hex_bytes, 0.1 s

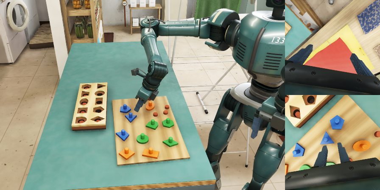R -16 685 997, -36 92 15, 38 0 92, 30. L 360 516 570, 0 100 0, 69 0 -73, 110. Base. Camera 755, 0 53 85, 100 0 0

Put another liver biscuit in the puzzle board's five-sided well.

74288B7CA8028347F2BAA800800800800800800000800800800
